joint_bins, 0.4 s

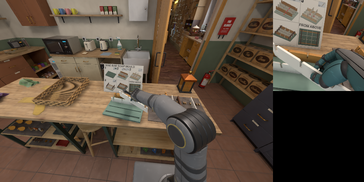R joints -21 16 9 102 -36 27 96, 533 241 143, 16 48 -86, 87 -48 -11, 1, tips 14 34 103, 19 48 101, 4 47 100. Torso joints 523. Base. Head 5 39. Camera 25 166 646, 78 6 -63, 8 -100 0

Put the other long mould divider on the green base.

167 158 176 101 174 119 33 0 128 128 128 128 128 128 128 128 128 128 128 128 128 128 128
